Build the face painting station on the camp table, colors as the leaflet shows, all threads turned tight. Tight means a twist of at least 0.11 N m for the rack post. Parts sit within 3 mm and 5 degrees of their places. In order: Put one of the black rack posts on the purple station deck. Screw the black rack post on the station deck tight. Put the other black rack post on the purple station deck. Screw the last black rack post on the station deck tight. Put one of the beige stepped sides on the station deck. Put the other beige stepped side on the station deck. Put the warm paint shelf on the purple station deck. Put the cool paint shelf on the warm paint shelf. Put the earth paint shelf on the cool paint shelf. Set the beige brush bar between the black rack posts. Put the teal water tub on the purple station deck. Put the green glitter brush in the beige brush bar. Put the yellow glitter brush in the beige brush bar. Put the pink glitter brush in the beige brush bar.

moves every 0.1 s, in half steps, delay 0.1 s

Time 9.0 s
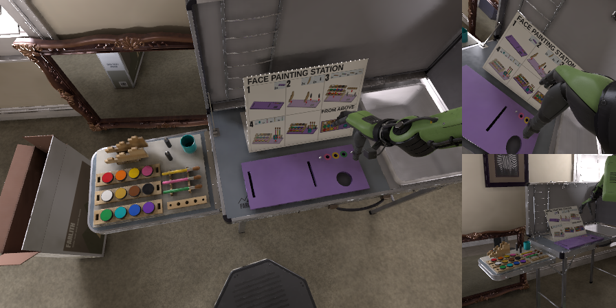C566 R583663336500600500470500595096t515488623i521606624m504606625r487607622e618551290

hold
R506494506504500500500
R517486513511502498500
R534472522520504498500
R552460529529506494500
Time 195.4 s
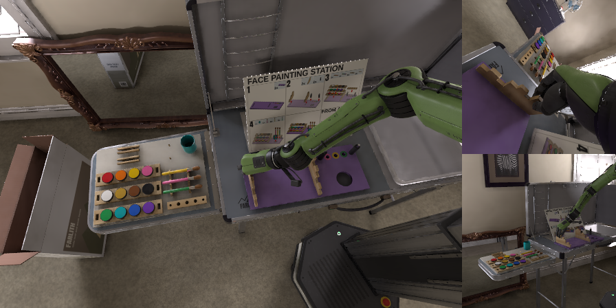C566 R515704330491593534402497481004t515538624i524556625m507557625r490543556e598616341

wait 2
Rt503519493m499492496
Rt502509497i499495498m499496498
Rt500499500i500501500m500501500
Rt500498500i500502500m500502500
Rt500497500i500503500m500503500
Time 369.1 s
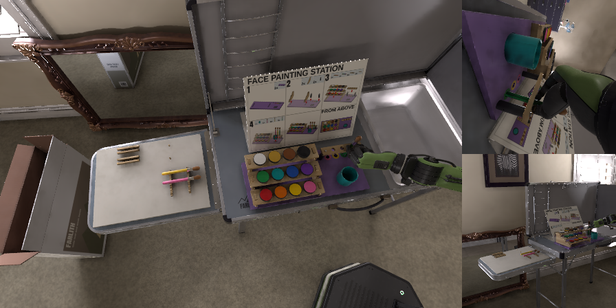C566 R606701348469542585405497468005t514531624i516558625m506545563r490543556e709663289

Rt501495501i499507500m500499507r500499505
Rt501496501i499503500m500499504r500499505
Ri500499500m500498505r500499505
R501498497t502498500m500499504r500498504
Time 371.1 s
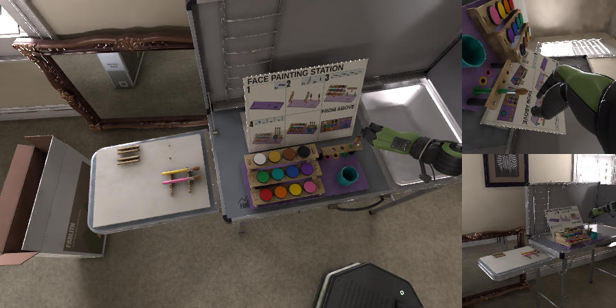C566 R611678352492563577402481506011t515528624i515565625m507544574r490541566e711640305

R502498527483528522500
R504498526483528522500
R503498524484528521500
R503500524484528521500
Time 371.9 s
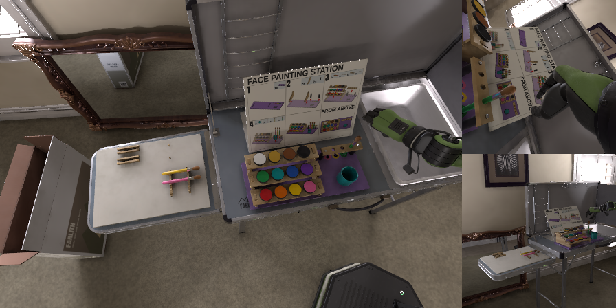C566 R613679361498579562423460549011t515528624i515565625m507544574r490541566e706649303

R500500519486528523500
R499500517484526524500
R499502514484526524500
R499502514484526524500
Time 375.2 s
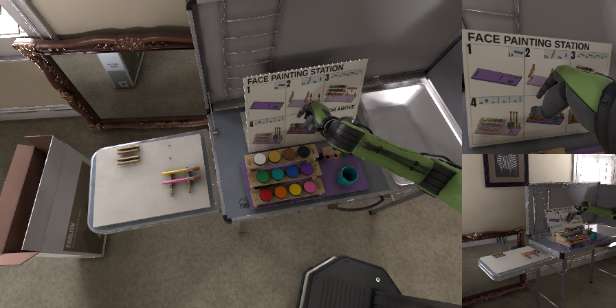C566 R549684365456588521520487597011t515528624i515565625m507544574r490541566e634664307

B569506574
B565506570
B559505562
B551504551
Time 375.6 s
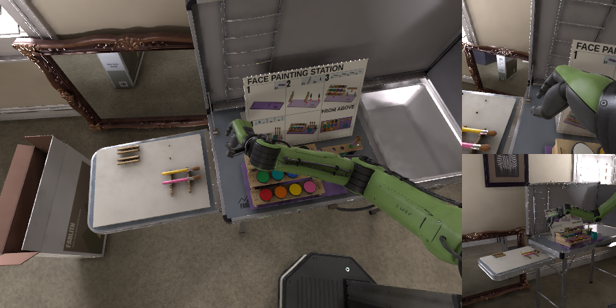C566 R489685345453588511499487599011t515528624i515565625m507544574r490541566e584664307

B541503540
R505498501 B530503528
B517502515
R507498503
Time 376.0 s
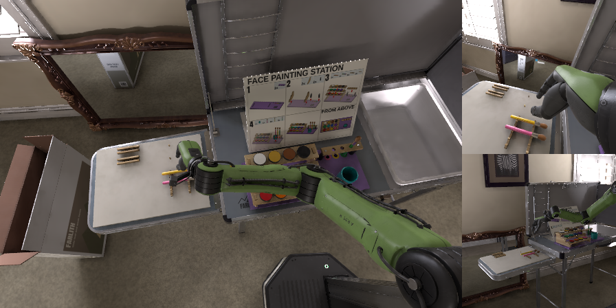C566 R454684327452588505486487598011t515528624i515565625m507544574r490541566e553664302

hold
hold
hold
hold
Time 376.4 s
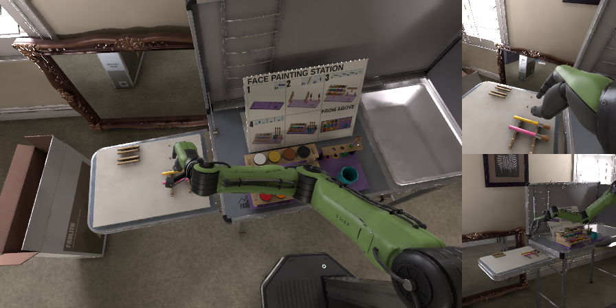C566 R453684327452588505486487598011t515528624i515565625m507544574r490541566e552664302

R494514506499500498500t500499500i500502500 B500500500
R495528515498500497500
R491550524497500495500i500501500
R485568530494500494500
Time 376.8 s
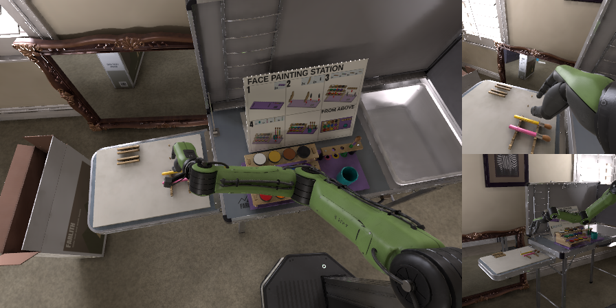C566 R452687328453588504486488598012t515528624i515566625m507544575r490541566e551664301

R486582532494500494500
R491586528494498494500
R500586523493498492500
R502582520493498492500
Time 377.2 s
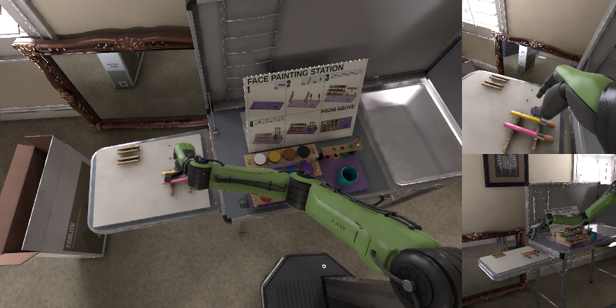C566 R450703334457590501485492599013t515528624i515566625m507544575r490541566e548666297

R504564514
R504544507498498497500
R505520504
hold
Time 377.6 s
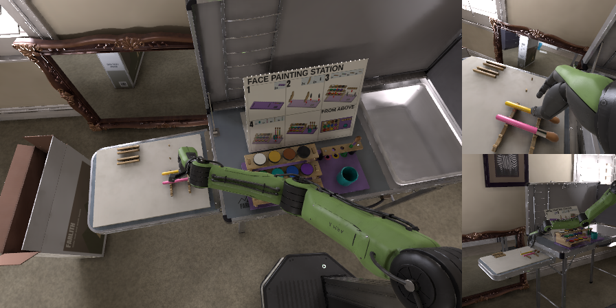C566 R450717337461592497483496599013t515528624i515566625m507544575r490541566e545667294

hold
hold
R500500500
hold
R500506500
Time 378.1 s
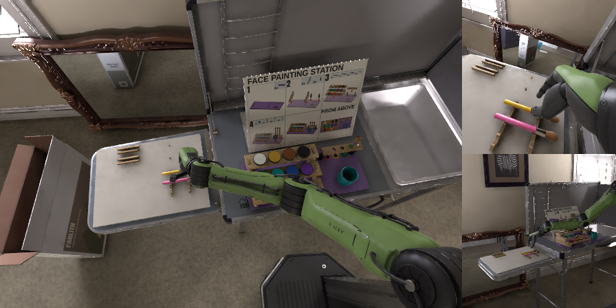C566 R450718337461592497483496599013t515528624i515566625m507544575r490541566e545667294

R502514499498500501500
R502528499497500502500
R502538499497500502500
R500540500495498503500
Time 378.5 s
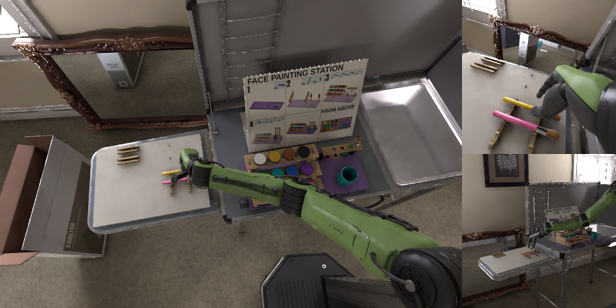C566 R451722337461592495483498599013t515528624i515566625m507544575r490541566e545667294

R500534500
R500524500
R502514499498500501500
R502506499
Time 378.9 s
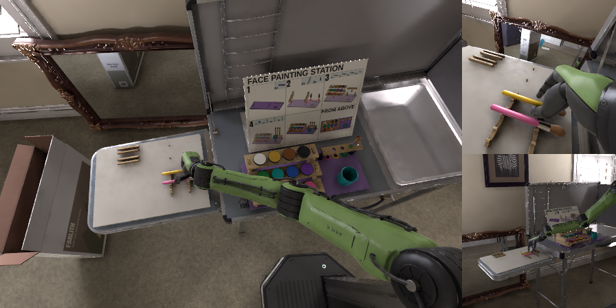C566 R451728337460591493482500598013t515528624i515566625m507544575r490541566e543668292

hold
R500500500
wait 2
Rt500506500i500495500
hold
Ri500495500
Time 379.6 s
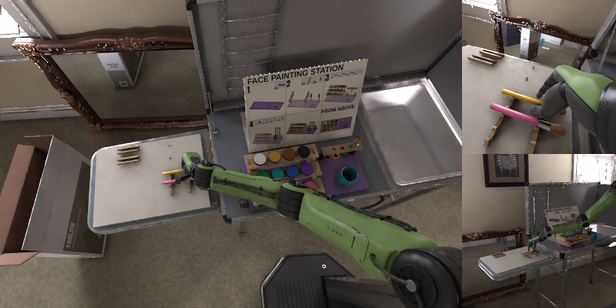C566 R451729337459591493483500598011t515529625i515565626m507544575r490541566e543668291

Rt500505500i501495500
Rt500505500i501495500
Rt500500499i501494500
Rt500502499i500498499
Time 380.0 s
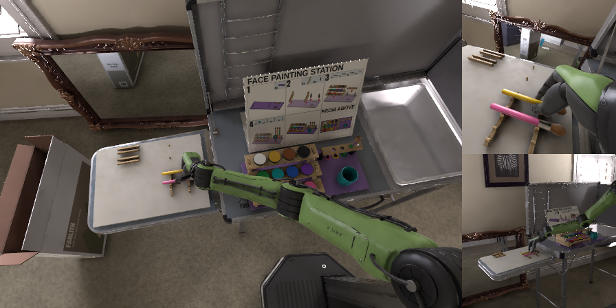C566 R451729337459591493482500598002t515534625i516559626m507544575r490541566e543668291

Rt501509497i501493497m500500499r500500499
Rt502516495i502488495m500500497r500500497
Rt502519494i503484494
R500498500m500500497r500500497
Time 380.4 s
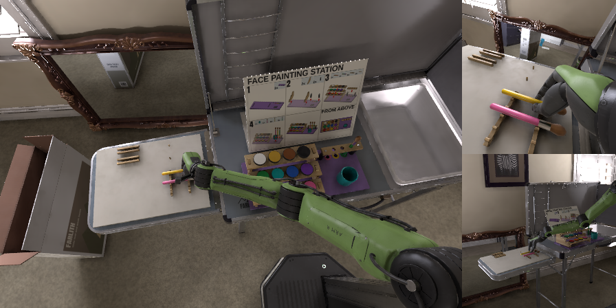C566 R451729337459591493483500598000t515535624i516557625m507544573r490541565e543668291

R500494500m500500497r500500497
R498486501503500501500i502483493m500500497
R498478501m500500497r500500497
R500470500503500498500
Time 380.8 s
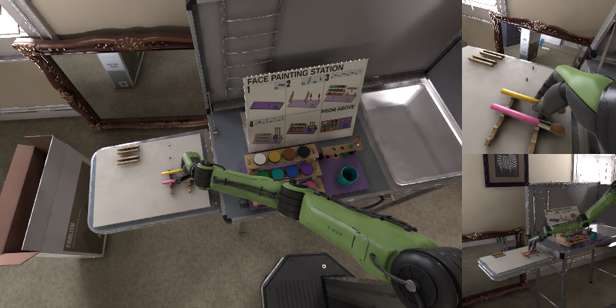C566 R451728337459591493483499598000t515536624i517557625m507544570r490541561e543668292

R501460497503502498500m500500497r500501497
R501460497503502498500
R499468498503500498500
R499478498m500500497r500501498
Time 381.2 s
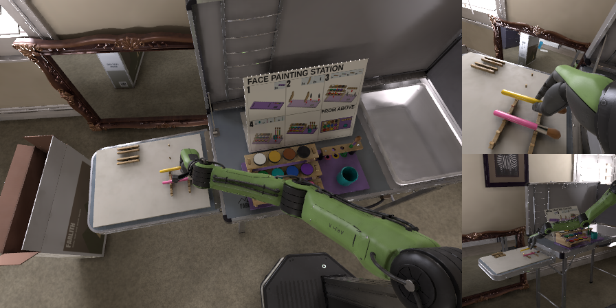C566 R451720337460592496484497599000t515536624i516557625m507544566r490541558e545668294

hold
hold
hold
hold
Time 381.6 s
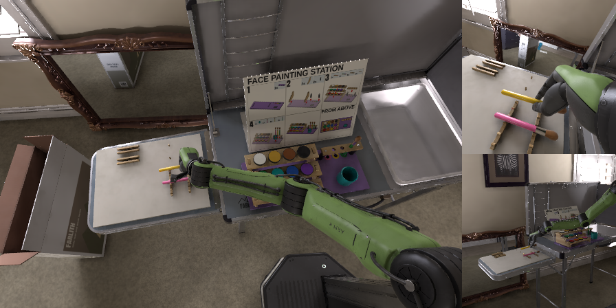C566 R451718337461592497483496599000t515536624i516557625m507544564r490542556e546667294

R499494498503496498500
R498486497509488495500
R498476492514480492500
R496468489517474490500
R496464486521470488500
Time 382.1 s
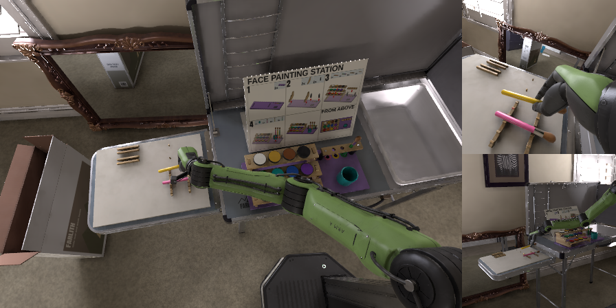C566 R450715336464593499475492597000t515536624i516557625m507544564r490542556e547667295

R495464484523468488500
R497466483523468488500
R500466484523470488500
R501464483523470488500
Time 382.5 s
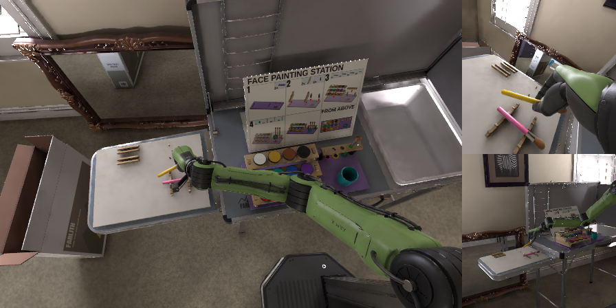C566 R450708334471596507454480587000t515536624i516557625m507544564r490542556e549667297

R500464481523470488500
R499466479523470488500
R502466480523472488500
R502466480525472487500
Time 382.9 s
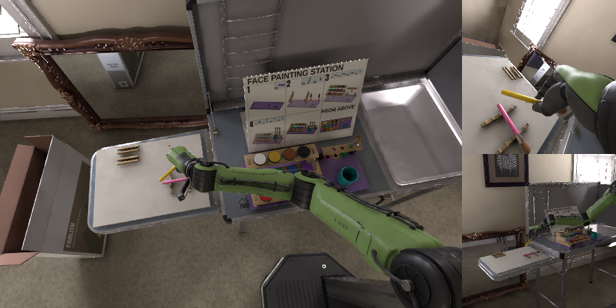C566 R451701331477596518435471571000t515536624i516557625m507544564r490542556e552667299

R504466479526472489500
R506466478526472489500
R506466478526472489500
R506466475528472488500
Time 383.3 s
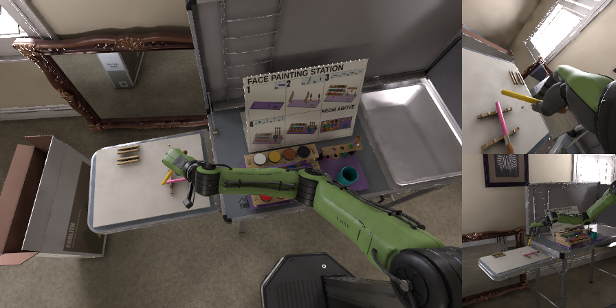C566 R452693327480593531421466550000t515536624i516557625m507544564r490542556e555666301

R506468475528472488500
R506466475528474488500
R509468476526474489500
R510468473527474491500
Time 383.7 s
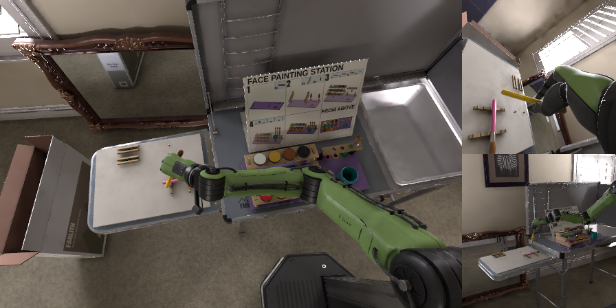C566 R453686323480587545410465526000t515536624i516557625m507544564r490542556e557666303

R510468473529474490500
R510466473529474490500
R511466472529476490500
R511466472529476490500
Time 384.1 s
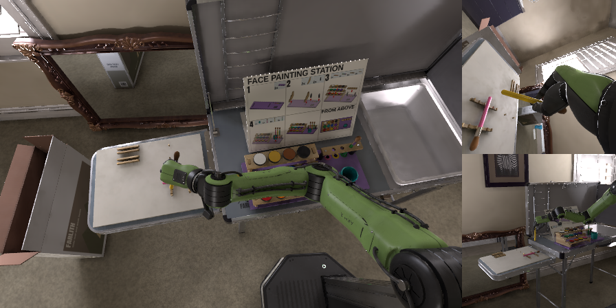C566 R455679318476578558405469502000t515536624i516557625m507544564r490542556e560665304

R513468471530476492500
R513468471530476492500
R515468470530476492500
R515468470532476490500
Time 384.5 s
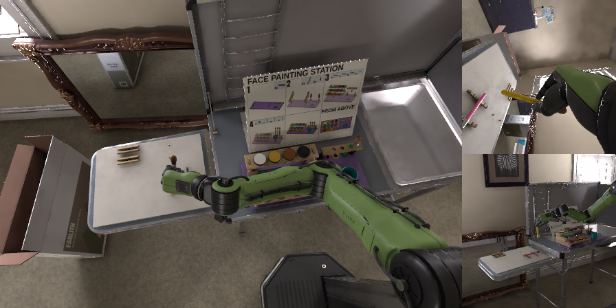C566 R457671313470566569405477480000t515536624i516557625m507544564r490542556e562664306

R517468469533476492500
R516466467531478493500
R517470469529480494500
R513478476525484495500
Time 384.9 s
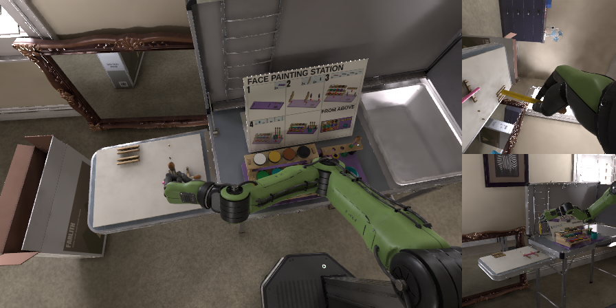C566 R460664307461551577409489460000t515536624i516557625m507544564r490542556e565663308

R510484482517488497500
R506490490509494499500
hold
hold
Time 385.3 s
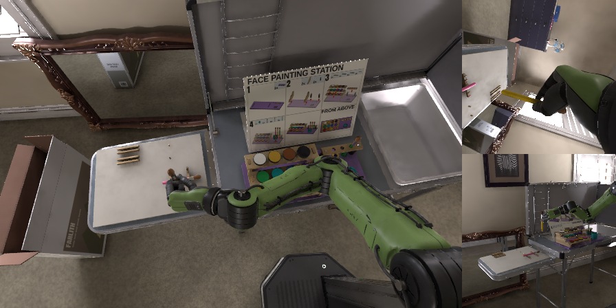C566 R462660304455542579413497451000t515536624i516557625m507544564r490542556e566662309

hold
R499500498500500500500
B499500499
B494500492
B484500480
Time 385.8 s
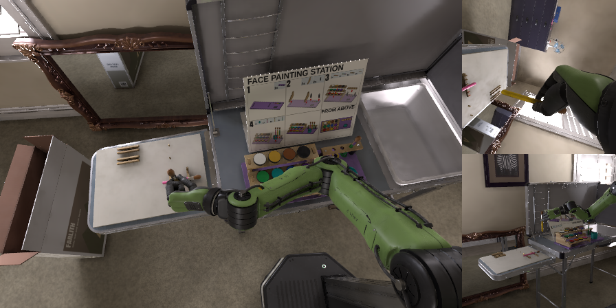C566 R462660304455541579413498451000t515536624i516557625m507544564r490542556e566662308

R505498501 B472501465
R511496503 B460502451
R511496503 B451503440
B444503433
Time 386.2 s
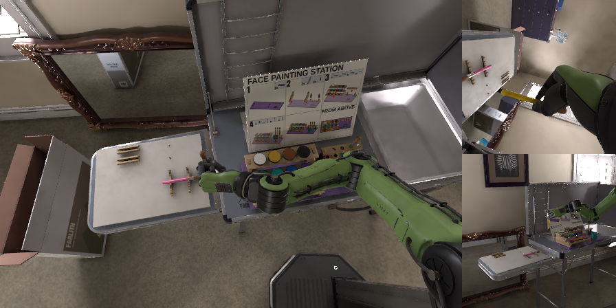C566 R487660319464542584408498462000t515536624i516557625m507544564r490542556e586662311

R502498499 B439504427
B437504423
R504498500 B438504423
B441504427
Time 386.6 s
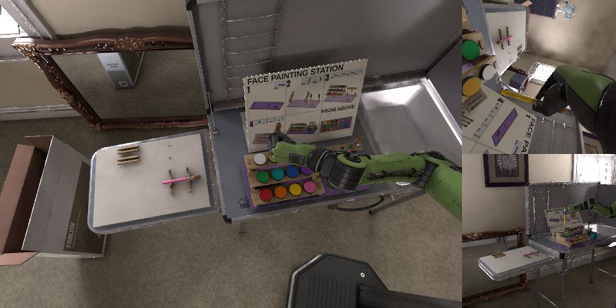C566 R539660339482541589402497482000t515536624i516557625m507544564r490542556e633662312

B446504434
R495498499 B454503444
B464502457
R493500500 B475501471
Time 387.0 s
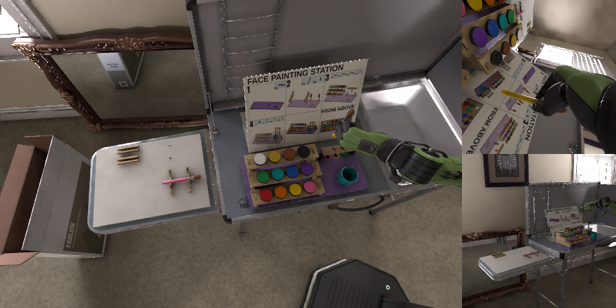C566 R587660348499541591400497500000t515536624i516557625m507544564r490542556e676661303

R493502500 B488501486
R491502501
hold
hold
